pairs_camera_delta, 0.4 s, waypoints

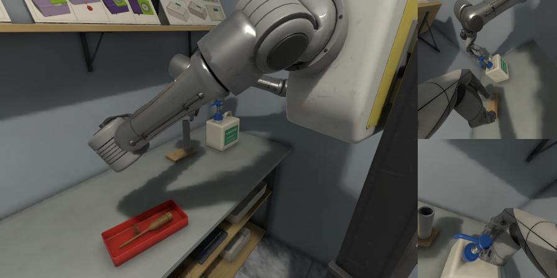R 53 -203 1217, -1 89 45, -51 -39 77, 32, tips 15 26 134, 26 74 135, 7 74 135, -11 46 60. L -60 -96 919, -10 86 49, -26 46 -85, 19, tips 15 -26 134, 16 -75 135, 7 -47 80, -11 -43 71. Base. Camera 629, 0 -90 -44

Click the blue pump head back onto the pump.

R: position x=+1 y=+1 z=+0 grip=+3 thumb thumb_x=+0 thumb_y=-2 thumb_z=+0 index index_x=+0 index_y=+3 index_z=+0 middle middle_x=+0 middle_y=+3 middle_z=+0 ring ring_x=+0 ring_y=-1 ring_z=+1 | L: position x=+0 y=+0 z=+0 rotation rx=+0.0 ry=+0.0 rz=+0.1 grip=+1 thumb thumb_x=+0 thumb_y=+1 thumb_z=+0 index index_x=+0 index_y=-1 index_z=+0 middle middle_x=+0 middle_y=+0 middle_z=+0 | base forward=+0 left=+0 turn_left=+0.0
